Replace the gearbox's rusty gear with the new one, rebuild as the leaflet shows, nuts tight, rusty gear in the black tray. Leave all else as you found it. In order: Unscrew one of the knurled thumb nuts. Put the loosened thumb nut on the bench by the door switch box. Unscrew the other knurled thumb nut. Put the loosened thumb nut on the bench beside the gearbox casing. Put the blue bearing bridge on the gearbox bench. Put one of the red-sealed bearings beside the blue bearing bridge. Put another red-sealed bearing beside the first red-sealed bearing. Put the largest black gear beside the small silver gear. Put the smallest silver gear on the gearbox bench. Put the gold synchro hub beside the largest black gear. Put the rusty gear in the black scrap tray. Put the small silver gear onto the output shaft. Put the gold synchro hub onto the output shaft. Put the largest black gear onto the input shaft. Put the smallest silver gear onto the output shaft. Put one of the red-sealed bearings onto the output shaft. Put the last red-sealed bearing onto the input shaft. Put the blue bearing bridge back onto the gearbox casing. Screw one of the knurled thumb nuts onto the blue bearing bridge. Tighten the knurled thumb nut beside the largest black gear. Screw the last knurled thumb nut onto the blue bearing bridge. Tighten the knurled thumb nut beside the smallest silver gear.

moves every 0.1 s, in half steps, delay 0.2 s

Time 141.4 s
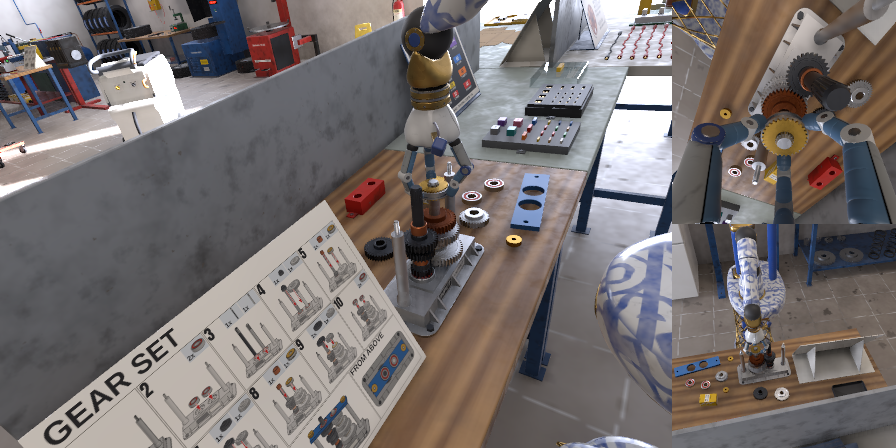C533 R530585406500600501417500555048t500469646i528516646m471516646e583479362

R490462528
R483498556
R475532578
R470560590
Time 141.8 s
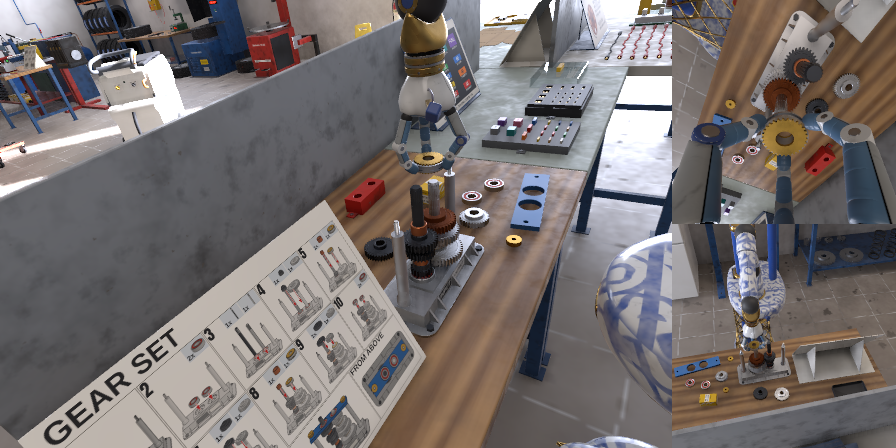C533 R528578412500600500417500555048t500469646i528516646m471516646e582479364

R469576591
R471588588
R473594582
R475598574
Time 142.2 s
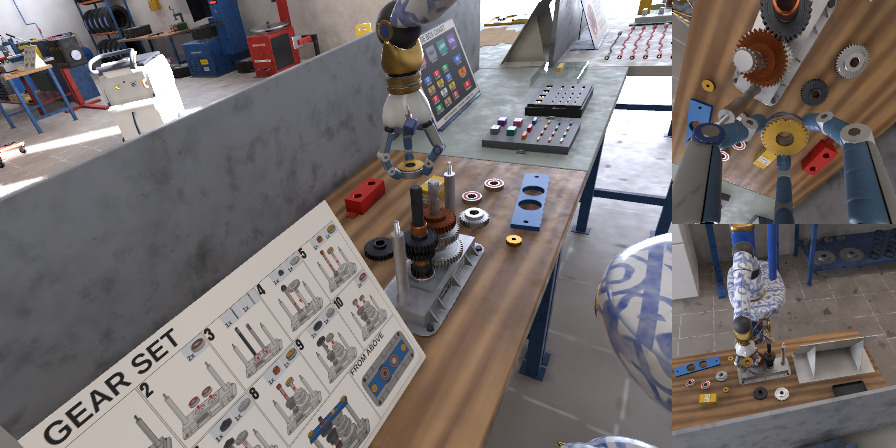C533 R521595433501600499417501555048t500469646i528516646m471516646e572494379

R477604569
R479610559
R484614548
R492600529i479490491m522489491
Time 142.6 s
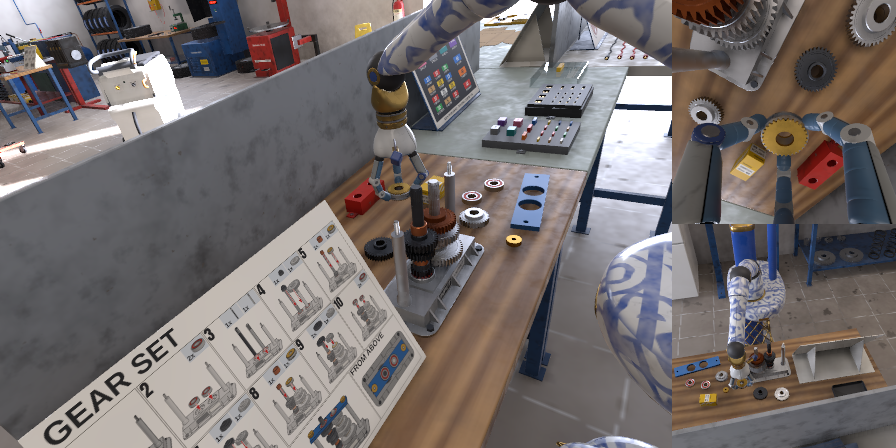C533 R516614446501600499417501555048t500469646i528516646m471516646e564515392

R496580514
R498554504
R498532499
R498512499
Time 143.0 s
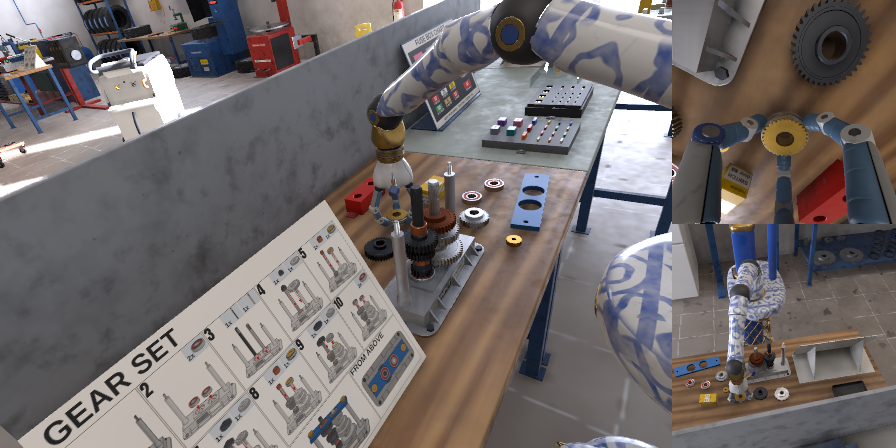C533 R515632450500600499417501556048t500469646i527517646m471516646e562529397

hold
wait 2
R500502500
R500506500
R500498500
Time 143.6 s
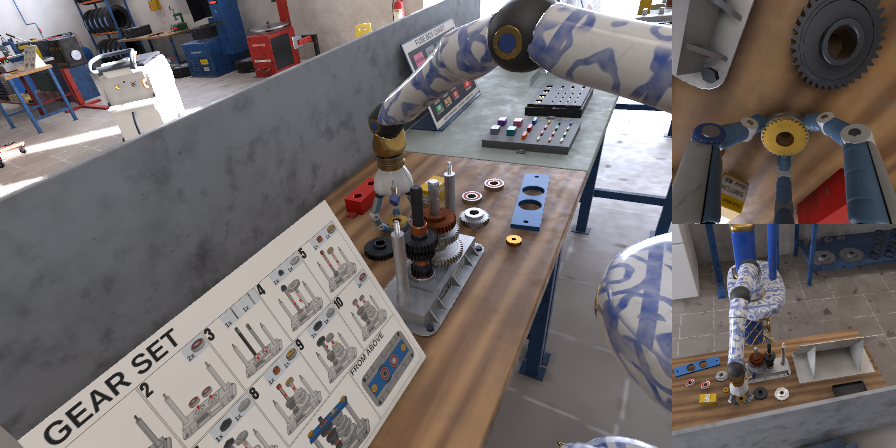C533 R515634450500600500417500556048t500469646i527517646m471516646e561530397

hold
hold
Rt500515495m523490491
hold
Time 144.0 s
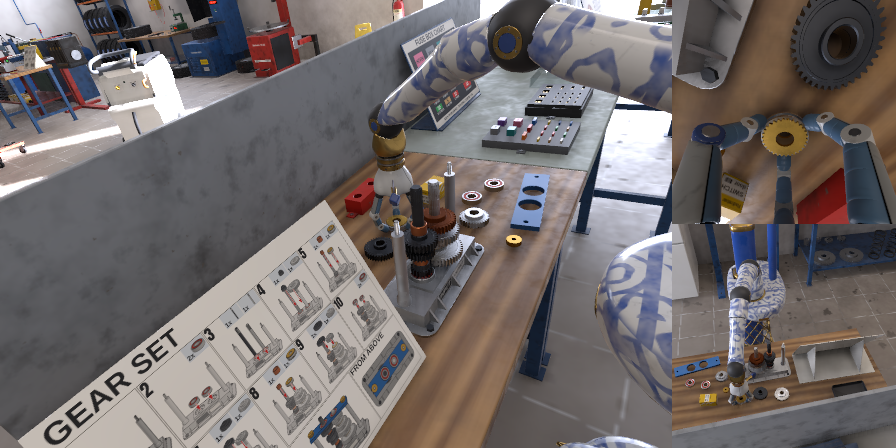C533 R515634450500600500417500556048t500469646i527517646m471516646e561530397

hold
Rt500513496i482490493m520491493
Rt500505499i492496498m509496498
R500496500t500499500i500501500m499500500
R501494498t500499500i501501500
R501482498t500499500i501501500m499501500
R501464498t500498500i501501500m499501500
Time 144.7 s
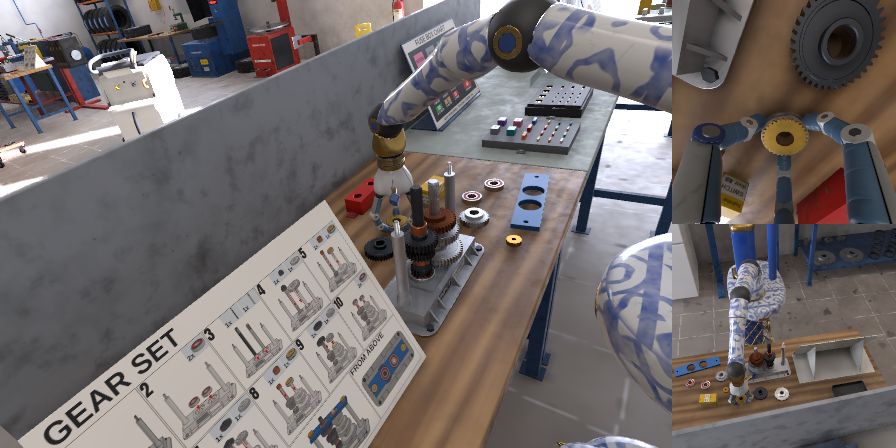C533 R515634450500600500417500556051t500468646i529517647m470517647e561530397

R502436494500496500500t500495500i503502500m497502500
R506412485498488499500t500489500i509504500m492505500
R511396470498478499500t500485500i513507500m488507500
R515388454499464497500t500488500
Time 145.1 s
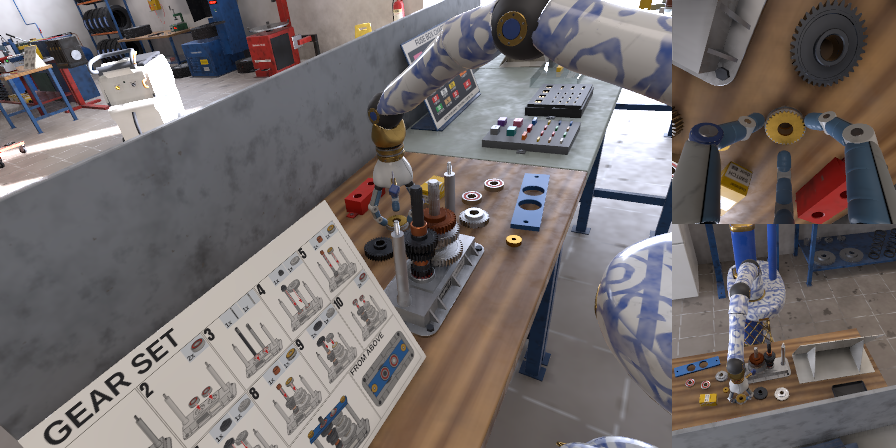C533 R515624449500600500416499554057t500464646i531519647m467519647e563521394

R520390439501448498500t500493500i507504500
R523394431498432499500t500497500
R526400424498420499500
R528408419497416497500
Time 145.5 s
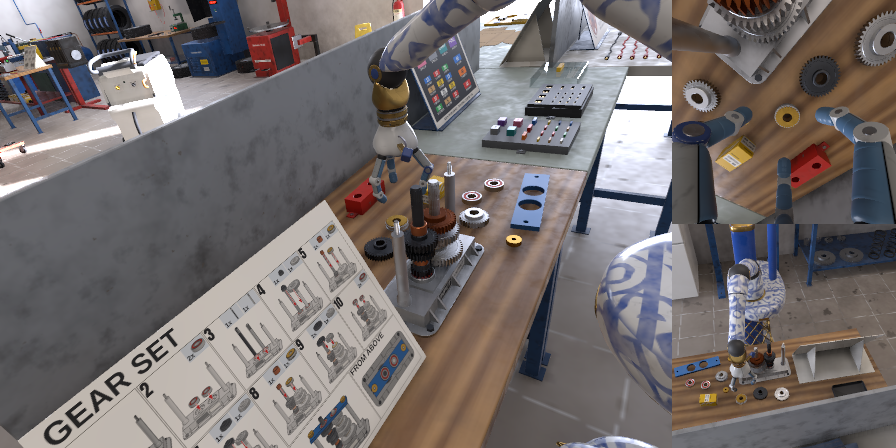C533 R519601438499600501403499526083t500451647i543525647m457525647e572499385

R531418409497420497500
R531434407497430497500
R529468412498446499500
R525510426498464499500
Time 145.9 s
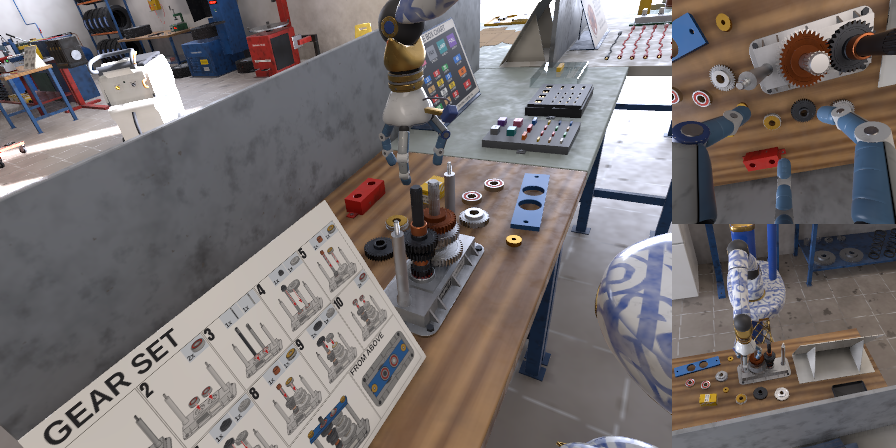C533 R525583421500600501405500469084t500450647i543525647m457525647e584483373

R517558451496476498500
R510588472496482498500
R504594486498490499500
R502580496
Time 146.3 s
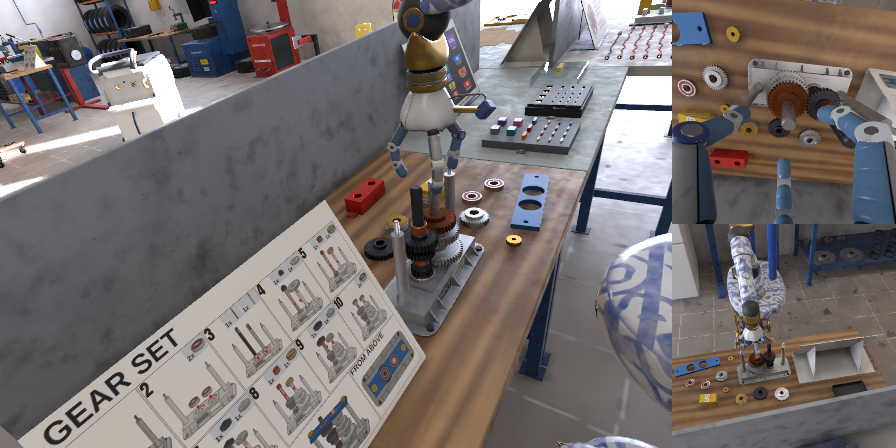C533 R529588407500600500416500446085t500450647i543525647m457525647e585481371

R501560498
R500540500
R500520500
hold
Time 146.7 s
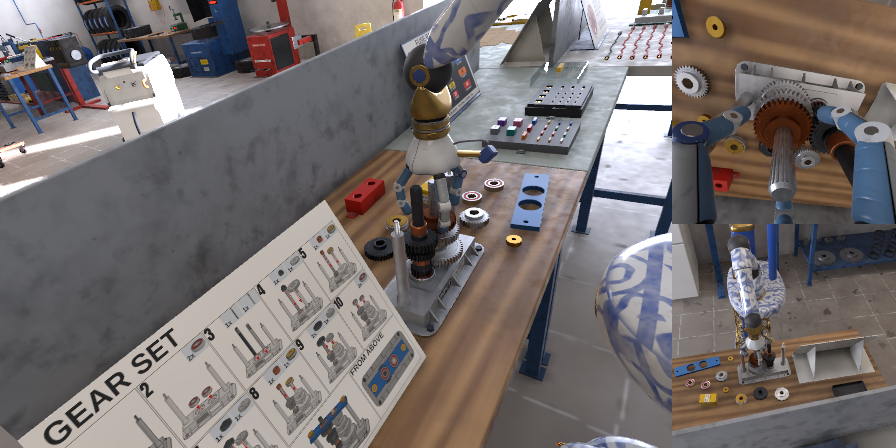C533 R530604406500600500418500443085t500450647i543525647m457525647e580486375

hold
hold
Rt500505500i496497500m504497500
hold
Rt500505500i496497500m504497500
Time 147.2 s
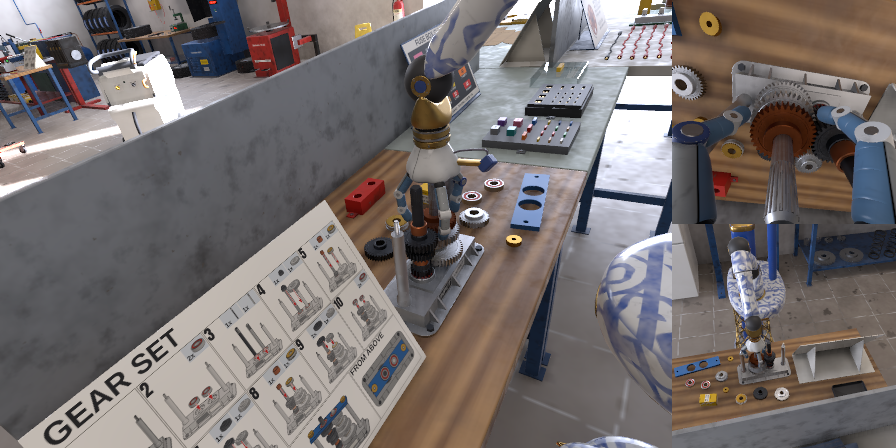C533 R530605406500600500418500443084t500450647i543525647m457525647e580486376

Rt500505500i496497500m504498500
Rt500505500i496498500m505498500
Rt500505500i495498500m505498500
Rt500499500i495498500m505497500
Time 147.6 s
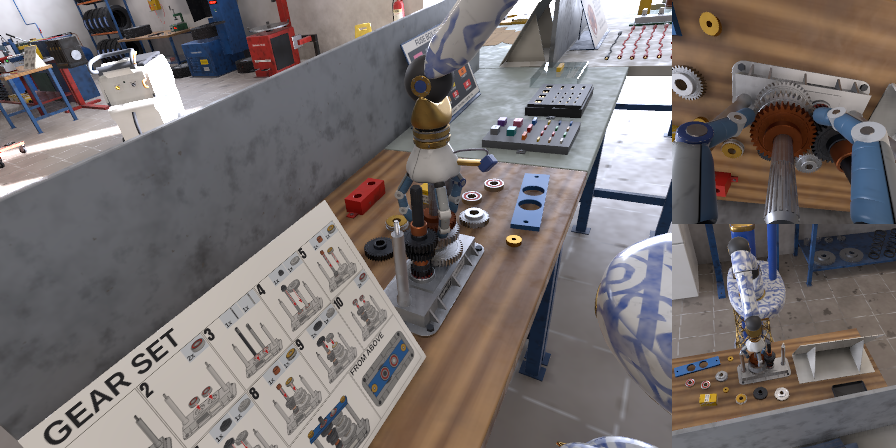C533 R530605406500600500417500443072t500456647i538522647m461522647e580486376

Rt500499500i495497500m500499500
Rt500505499i495497499m505497499
Rt500515497i485491496m516491495
Rt500523494i476486491m527485490
Rt500524492i473484488m529483488
Rt500524493
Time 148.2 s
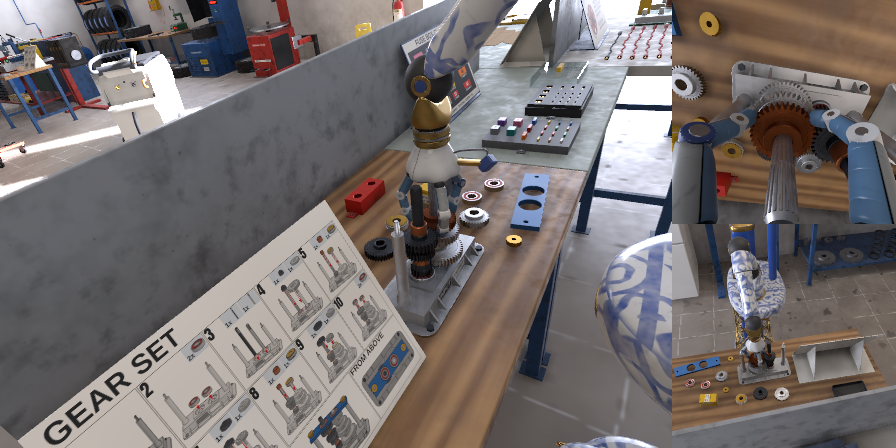C533 R530605407500600500417500444064t500459646i534520647m465521646e580486376

Rt500523493i473484489m528483489
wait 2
R500482500
R500464500
R500442500
R500424500
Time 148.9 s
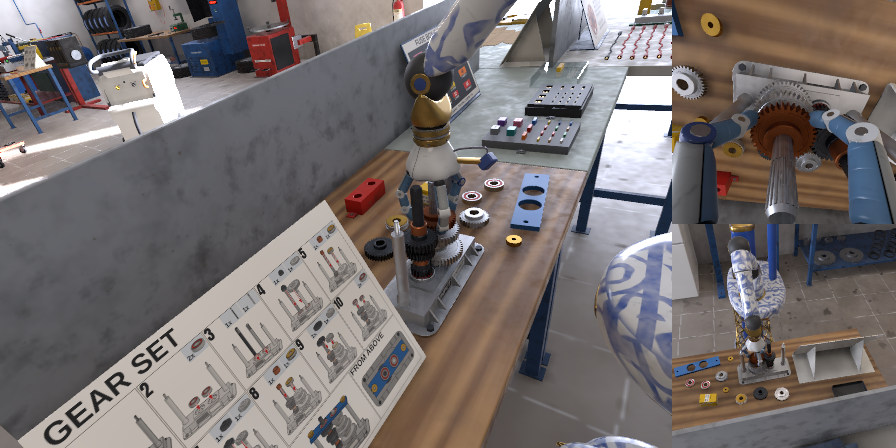C533 R530602407500600500417500444064t500460646i533520646m465521646e581485375

R500420500
R500420500
R496422498
R490424493
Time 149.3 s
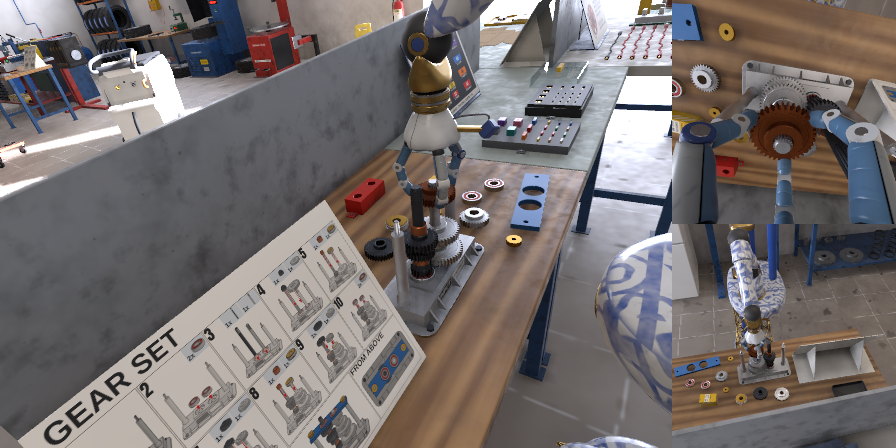C533 R530587406500600500418500443064t500460646i533520646m465521646e587479369

R464430473
R435434454
R411444438
R402456429
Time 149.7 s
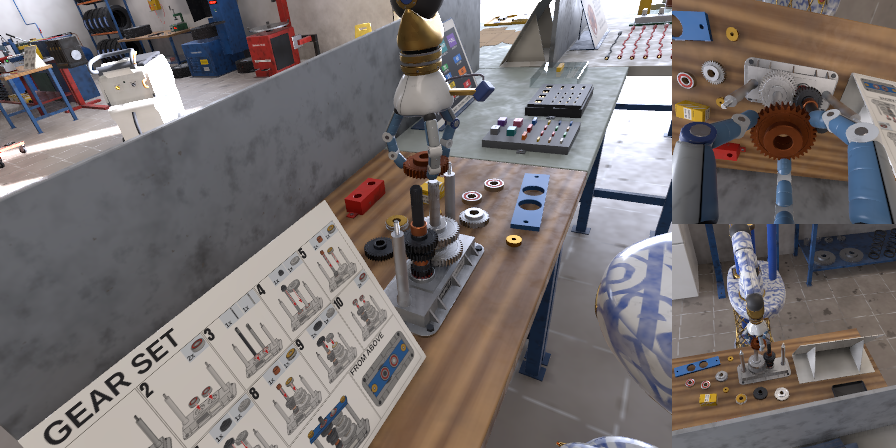C533 R523572401500600500417500444064t500460646i533520646m465521646e587477364

R397464425500498500500m527482489
R395470425
R393474424
R395476425
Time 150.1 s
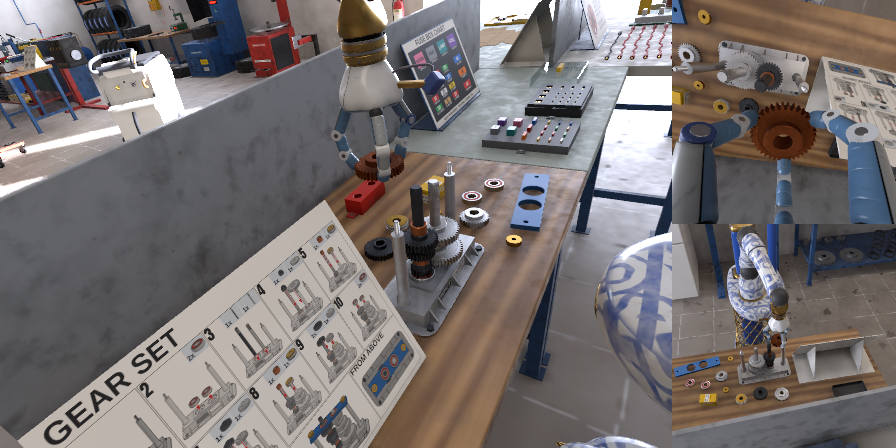C533 R501564386501600500418501443064t500459646i533520646m465520646e576481362

R401478427
R410482435
R435488453
R459492469
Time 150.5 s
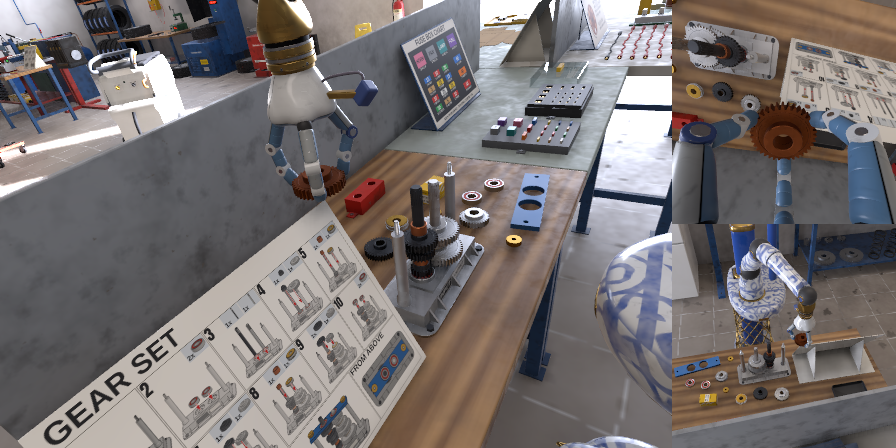C533 R481560370501600500418501443064t500460646i533520646m465520646e560491358

R481494488
hold
hold
R502496501
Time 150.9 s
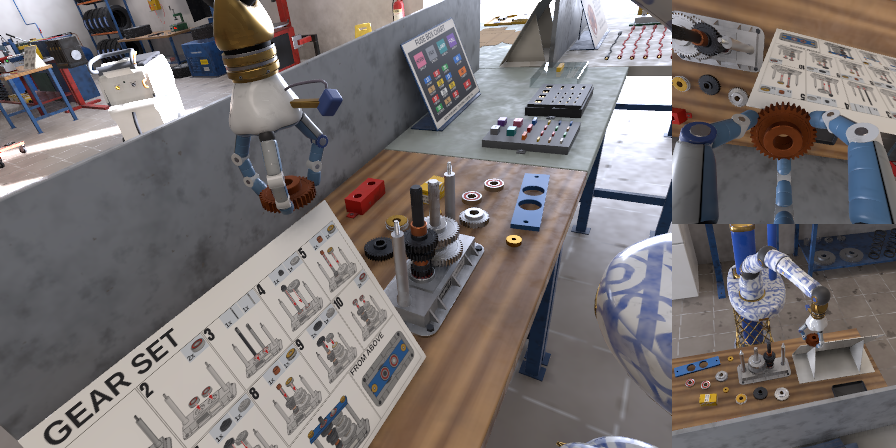C533 R475559366501600500418500443064t500460646i533520646m465520646e556495357

hold
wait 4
B502502500
B507509500
B515519500
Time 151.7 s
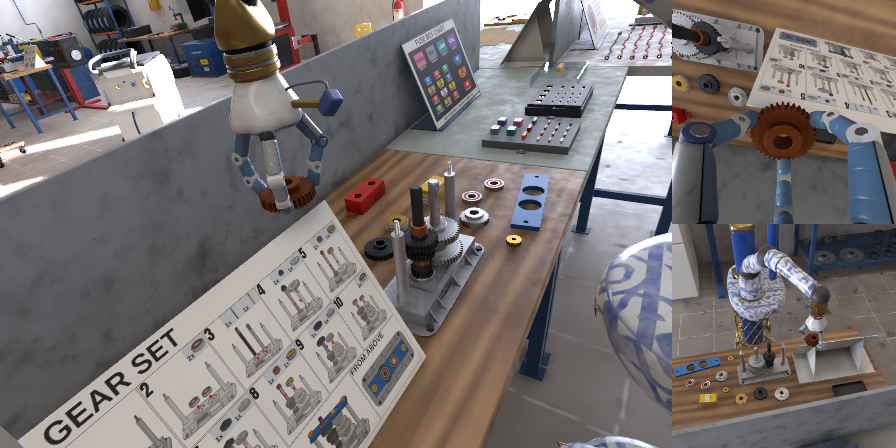C533 R475559366500600500418500443064t500460646i533520646m465520646e556495357

R497500497i474483489 B524528500
B530535500
B535541500
B538546500
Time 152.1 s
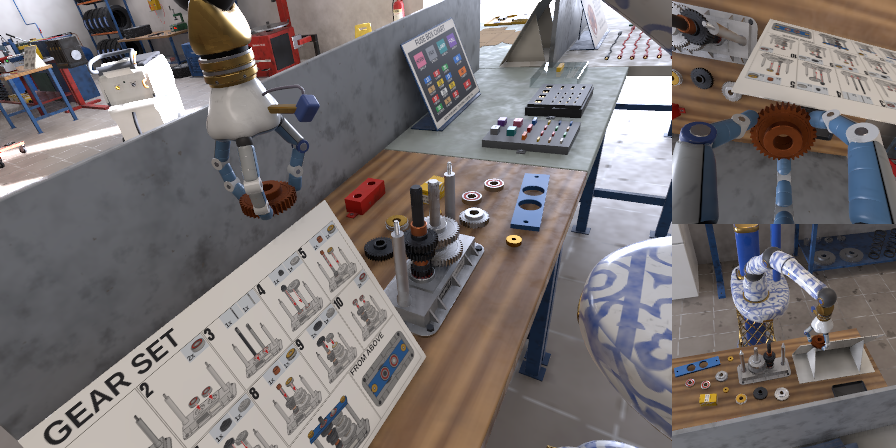C533 R464559363500600500418500443064t500459646i533520646m465520646e542495353

B540548501
B540548501
B538544500
B533538500
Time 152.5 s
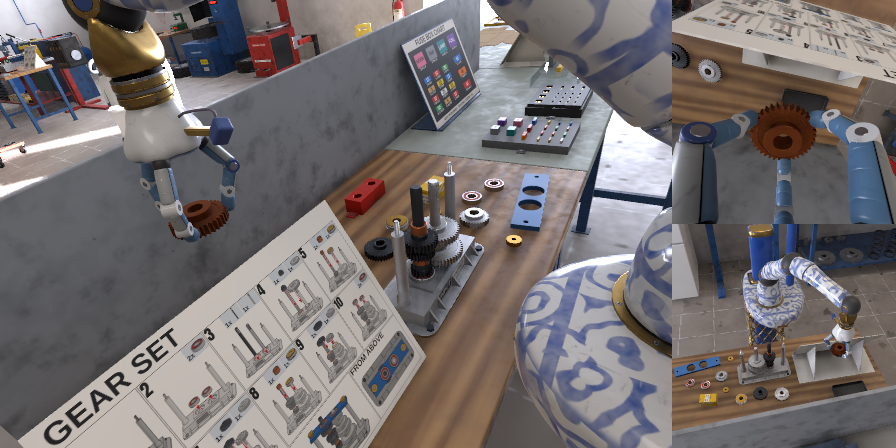C533 R439559356500600500418500443064t500459646i533520646m465520646e517495346

B527533500
B520524500
B512514500
hold
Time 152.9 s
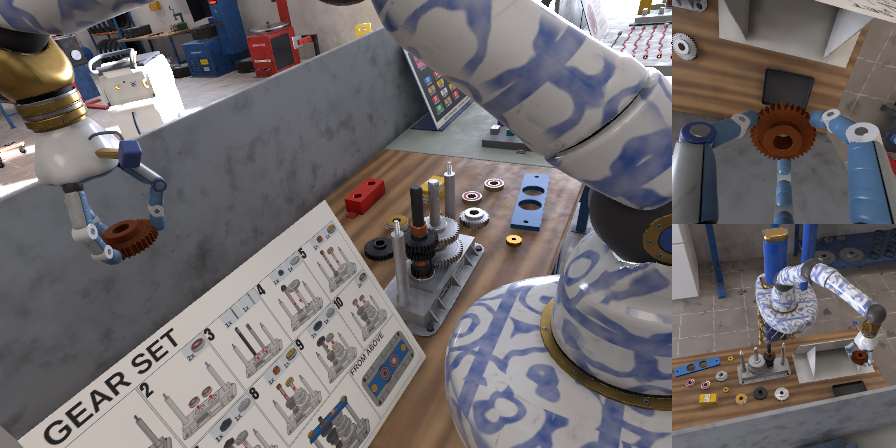C533 R420560351500600500418500443064t500459646i533520646m465520646e500495341

hold
hold
hold
hold
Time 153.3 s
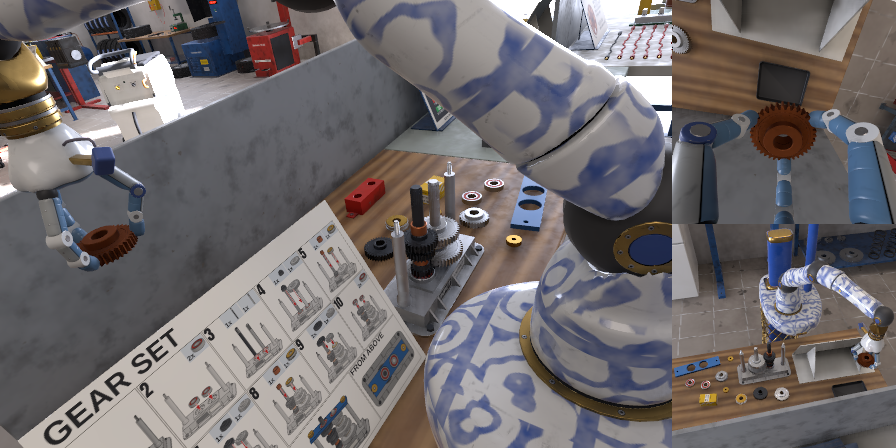C533 R417559350500600500418500443064t500459646i533520646m465520646e498495341

R502496501
hold
hold
hold
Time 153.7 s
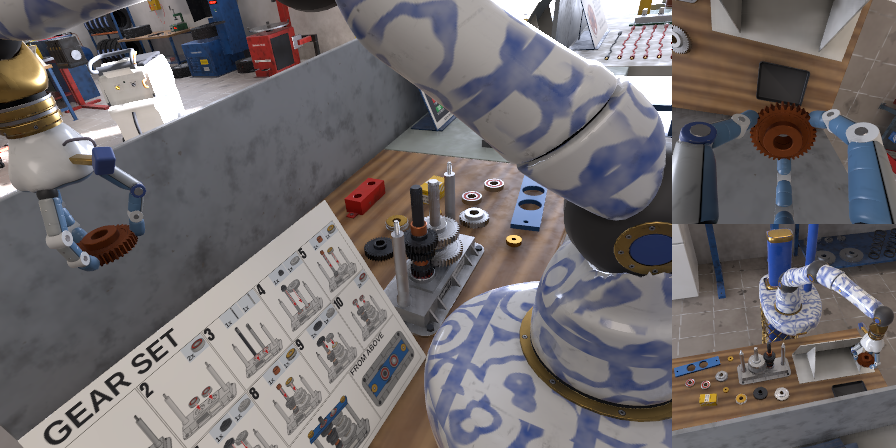C533 R417560350500600500418500443064t500459646i533520646m465520646e498495341

R502510501500502500500
R502528501500504500500
R499556502500508500500
R499578502500514500500
R501598503500526500500
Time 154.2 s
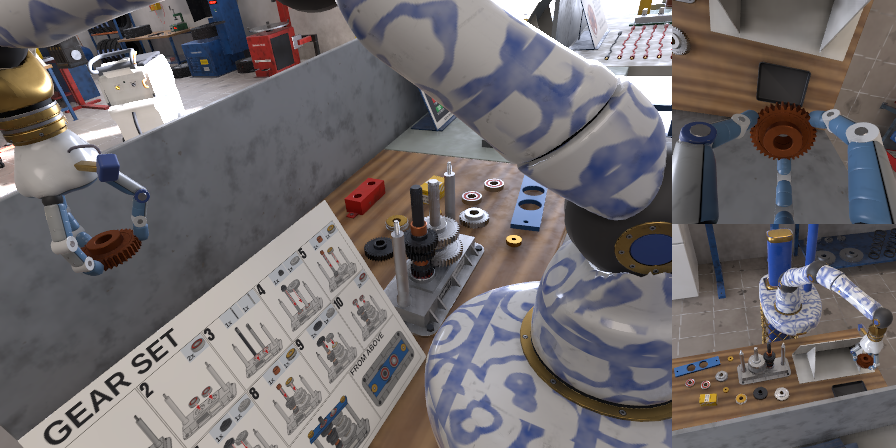C533 R417564351500600500417500444064t500459646i533520646m465520646e498496341

R501610503501540503500
R501616503501552503500i474483489m527481489
R501616503500560500500
R499616502500562500500
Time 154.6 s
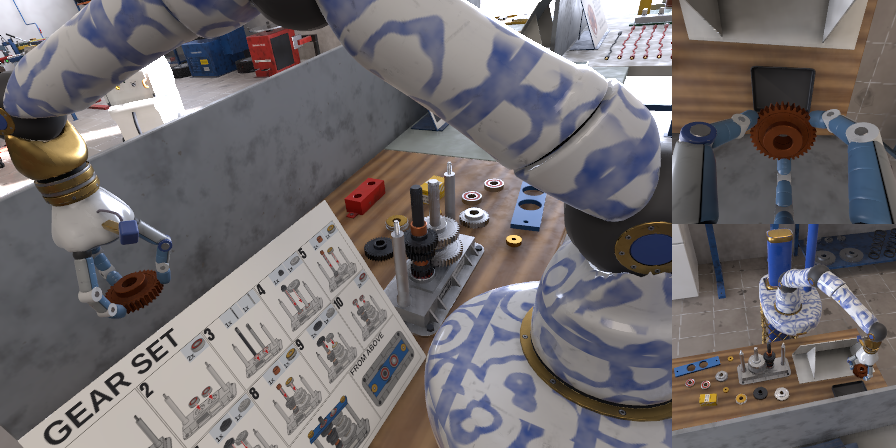C533 R417586351500600500406500465064t500459646i533519646m465520646e494501342

R501616503502558501500
R502614501501546503500
R502606501501532503500
R500590500499520502500
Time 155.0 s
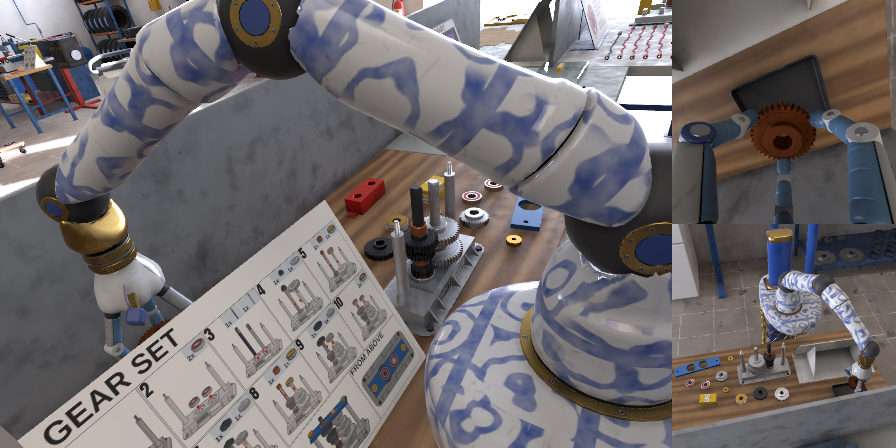C533 R417612351501600500400501506064t500459646i533519646m465520646e486511341

R500568500499510502500
R500542500502504501500
R502524501502502501500
R500508500
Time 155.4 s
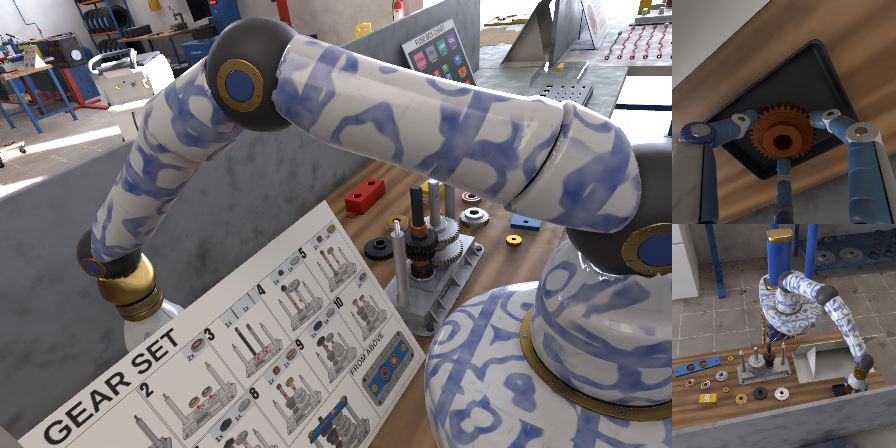C533 R417630352500600500402500519064t500459646i533519646m465520646e482520342

hold
hold
hold
hold
